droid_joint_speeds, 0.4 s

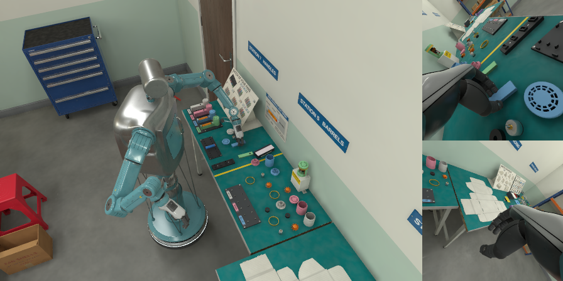R joints -22 50 63 132 59 -101 23, 287 -521 330, 1 0 -100, 91 -42 1, 38, tips 15 20 125, 21 73 125, 4 73 125. L joints 69 52 -110 79 130 -22 -70, 454 278 18, 0 0 -100, -50 87 -1, 19, tips 15 -29 124, 21 -63 125, 4 -63 125. Torso joints 397. Base. Camera 628 -1171 1536, -17 68 -71, 98 17 -7

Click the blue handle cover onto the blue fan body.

[0.00, 0.00, 0.00, 0.00, 0.00, 0.00, 0.00, 0.60, 0.000, 0.000, 0.000, 0.000, 0.000, 0.000, 0.000, 0.000, 0.000, 0.61, 0.30, -0.46, 0.61, -0.48, 0.02, 0.68, 0.96, 0.000, -0.003, 0.001, 0.000, 0.000, 0.000, -0.001, 0.003, -0.001, 0.000, 0.000, 0.000, 0.000]
